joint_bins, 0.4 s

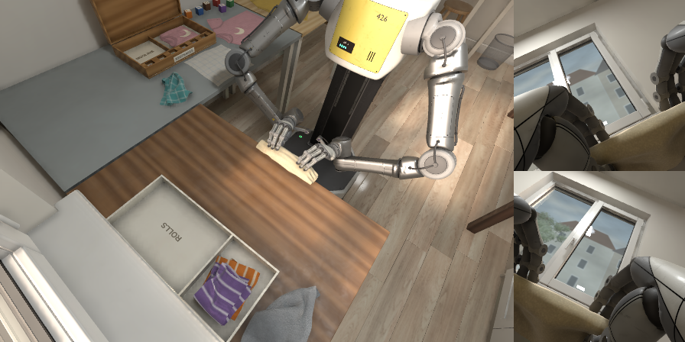R joints 47 33 -110 97 -68 -99 130, 528 -36 16, 92 24 -32, 33 0 94, 26, tips 15 30 134, 25 72 135, 6 72 135, -11 69 131. L joints 33 40 -92 99 -80 -84 129, 528 79 15, 92 -24 -32, -33 0 -94, 25, tips 15 -30 134, 25 -71 135, 7 -71 135, -11 -70 131. Torso joints 680. Base. Camera 1082 261 774, -46 -31 -83, -63 77 6

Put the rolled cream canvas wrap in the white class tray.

128 128 128 128 128 128 128 0 129 140 124 127 120 126 128 123 126 128 127 128 128 128 128 128 128 128 128 4 130 115 125 127 134 126 128 130 127 128 130 128 128 128 128 128
